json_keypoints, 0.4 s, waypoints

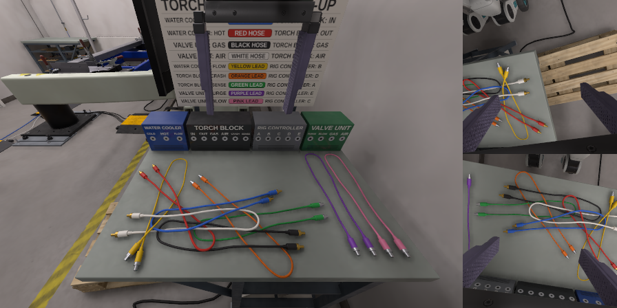R 438 -42 358, 0 0 -100, 0 100 0, 128. L 295 433 277, 16 -19 -97, 11 98 -18, 128. Base. Head -2 41. Camera 155 -2 489, 76 -2 -65, -3 -100 0
{"right": {"points": [438.5, -42.5, 477.6, 438.4, -116.3, 357.6, 438.4, 31.7, 357.7]}, "left": {"points": [275.7, 455.9, 392.7, 303.1, 505.0, 263.4, 287.3, 360.2, 289.8]}, "base": [0.0, 0.0, 0.000], "head": [-0.027, 0.710]}

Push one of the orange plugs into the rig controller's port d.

{"right": {"points": [438.4, -42.5, 477.5, 438.4, -116.5, 357.5, 438.4, 31.5, 357.5]}, "left": {"points": [303.4, 414.3, 325.1, 356.9, 444.1, 198.2, 280.0, 320.1, 222.8]}}
